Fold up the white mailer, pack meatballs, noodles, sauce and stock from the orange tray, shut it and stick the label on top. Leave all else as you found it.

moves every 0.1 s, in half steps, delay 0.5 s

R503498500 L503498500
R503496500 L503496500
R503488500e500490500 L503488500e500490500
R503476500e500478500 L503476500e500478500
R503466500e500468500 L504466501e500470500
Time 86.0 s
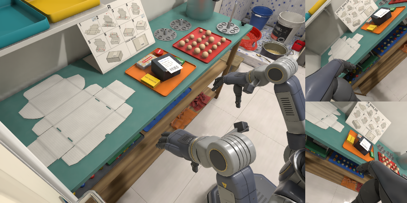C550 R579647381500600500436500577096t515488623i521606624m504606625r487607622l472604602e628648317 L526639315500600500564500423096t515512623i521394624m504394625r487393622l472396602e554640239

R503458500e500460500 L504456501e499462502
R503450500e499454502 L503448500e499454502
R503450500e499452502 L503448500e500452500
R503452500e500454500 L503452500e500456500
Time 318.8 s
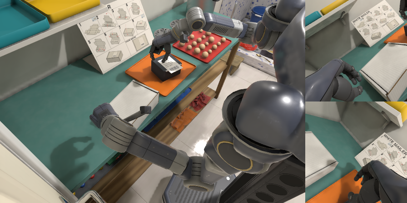C550 R511641436483598495403484518018t515523624i516569625m507544574r490540566l479539559e619619447 L468647350495596529559526424009t515465624i523441626m506441625r490459566l479461560e542654305

R507496529505492535500t500501500i500501500m499500500r500501500l501500500
R507498529505494535500t499498501m500500501r500500501l500500501
R507498526508494535500t499496501i499505501r500500501
R507498524508494535500
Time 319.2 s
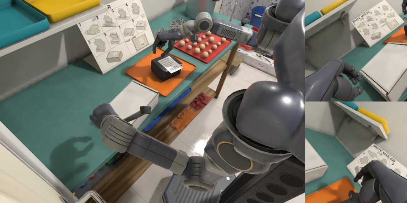C550 R512640445457590496410458510013t515527624i515566625m506544574r490540566l479539560e632625437 L468647350495596529559526424009t515465624i523441626m506441625r490459566l479461560e542654305

R505498522506494536500t500499500
R505498522508494538500
R505498519509496533500
R504498511505498519500
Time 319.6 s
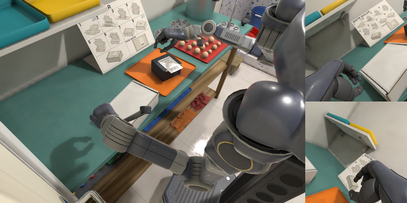C550 R512639452435576497424435504012t515528624i516566625m506544574r490540566l478539560e635634425 L468647350495596529559526424009t515465624i523441626m506441625r490459566l479461560e542654305

hold
hold
hold
hold
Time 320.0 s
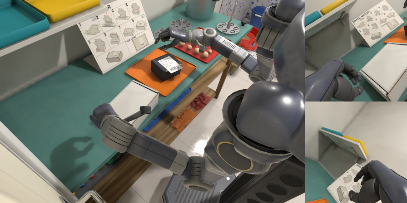C550 R512638457417555497445417499013t515527624i515566625m506544575r490540566l478539560e625646411 L467648350495596529559526424009t515465624i523441626m506441625r490459566l479461560e542654305

hold
R499498494
hold
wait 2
B496500499
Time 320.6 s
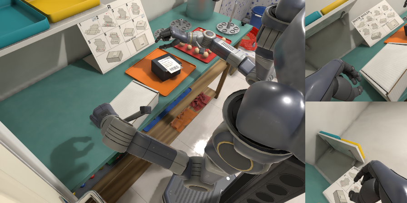C550 R512638458415553497447415498013t515527624i515566625m506544575r490540566l478539560e624646411 L468648350495596529559526424009t515465624i523441626m506441625r490459566l479461560e542654305

B485499498
B470498496
B457498494
B449498492
B445498492
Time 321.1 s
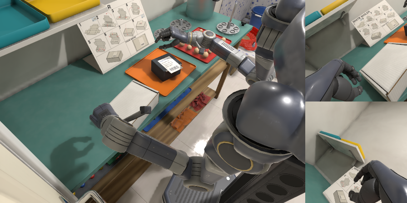C550 R512638457415553497447415498013t515527624i515566625m506544575r490540566l478539560e624647410 L468648350495596529559526424009t515465624i523441626m506441625r490459566l479461560e542654305

B447498493
B455498494
B468498495
B482499497
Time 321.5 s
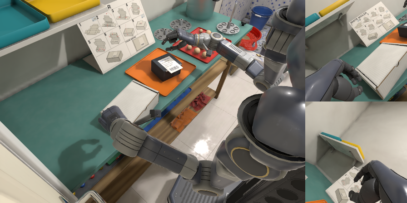C550 R527638452415553498447415499013t515527624i515566625m506544575r490540566l478539560e642647401 L481647345496596529558526423009t515465624i523441626m506441625r490459566l479461560e558654297

hold
hold
hold
hold
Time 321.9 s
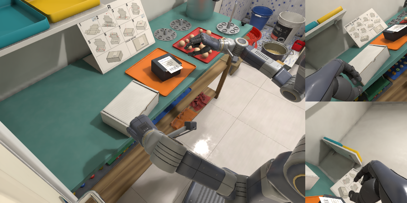C550 R551637442415553500447415500013t515527624i515566625m506544575r490540566l478539560e661647392 L502647337496595530556527422009t515465624i523441626m506441625r490459566l479461560e575654289

hold
hold
hold
hold
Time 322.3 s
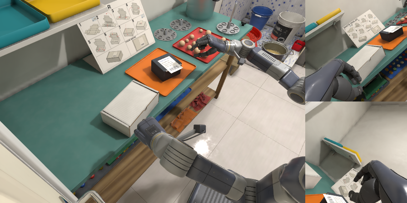C550 R552638442415553501447415500013t515527624i515566625m506544575r490540566l478539560e662647391 L503648337497596529556526421009t515465624i523441626m506441625r490459566l479461560e576654289

hold
hold
R503532497
R503568497
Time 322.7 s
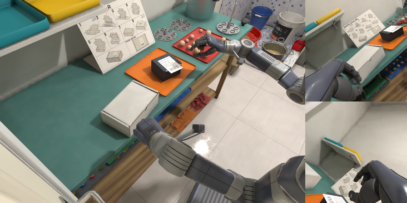C550 R553637442415553501447415500013t515527624i515566625m506544575r490540566l478539560e662647391 L504647337496596529556526421009t515465624i523441626m506441625r490459566l479461560e576654288

R494580498e478512482
R487576500
R480562499
R478544498
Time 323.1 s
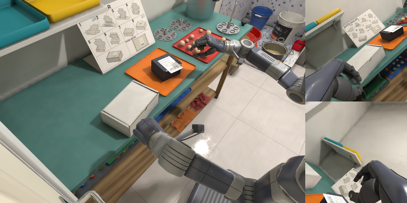C550 R552638442415553501447415500013t515527624i515566625m506544575r490540566l478539560e661647389 L503648337497596529556526421009t515465624i523441626m506441625r490459566l479461560e576654288

R487522497
R497506497500500500500
R501498498
hold
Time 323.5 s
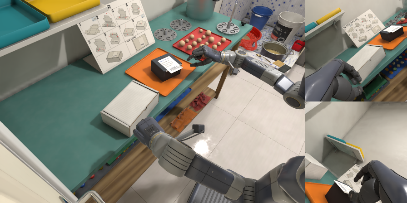C550 R550656442415553501447415500013t515527624i515566625m506544575r490540566l478539560e656650387 L503648337497596529556526421009t515465624i523441626m506441625r490459566l479461560e576654288

hold
hold
R490498497
R480498499
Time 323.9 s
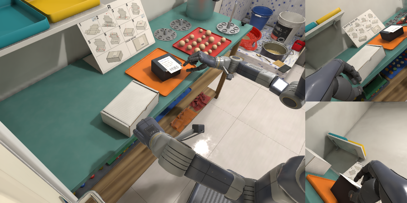C550 R548660442415553500447415500013t515527624i515566625m506544575r490540566l478539560e655650387 L503648337497596529556526421009t515465624i523441626m506441625r490459566l479461560e576654288

R477498499
R477498499
R477498499
R480496499
R488496498
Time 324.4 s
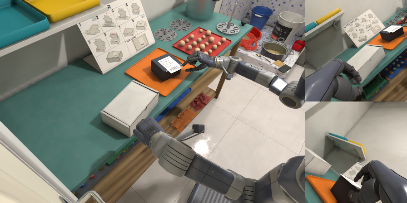C550 R545660442415553500447415500013t515527624i515566625m506544575r490540566l478539560e654650389 L503648337497596529556526421009t515465624i523441626m506441625r490459566l479461560e576654288

hold
hold
Rt500504500i500497500
Rt500505500i500496500
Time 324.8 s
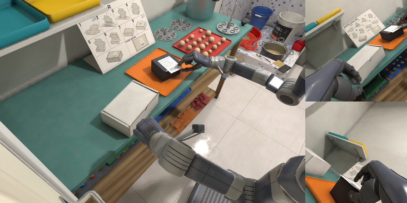C550 R540660442415553500447415500013t515527624i515566625m506544575r490540566l478539560e652649392 L503648337497596529556526421009t515465624i523441626m506441625r490459566l479461560e576654288

Rt500505500i500496500
Rt500504500i500496500
Rt500504500i500496500
Rt500504500i500495500
Rt500504500i501495500
Rt500504500i501495500
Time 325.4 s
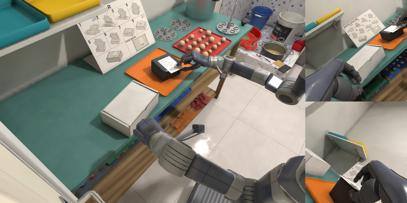C550 R540660442415553500447415500008t515531624i515564625m506544575r490540566l478539560e651649392 L503648337497596529556526421009t515465624i523441626m506441625r490459566l479461560e576654288

Rt500504500i501495500
Rt500504500i500495500
Rt500505500i500499500
Rt500502499i500496498
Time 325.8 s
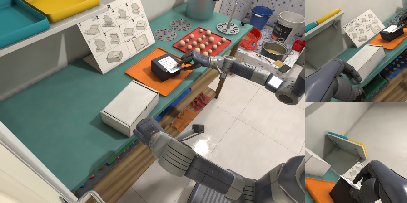C550 R540660442415553500447415500001t515535624i516558626m506544575r490540566l478539560e651649392 L503648337497596529556526421009t515465624i523441626m506441625r490459566l479461560e576654288

Rt501506498i502492497m500500498r500500498l501500498
Rt501510495i502489495m500500497r500500497
R501502498t501512495i502490495m500500497r500500497l501500497
Rm500500497r500500497
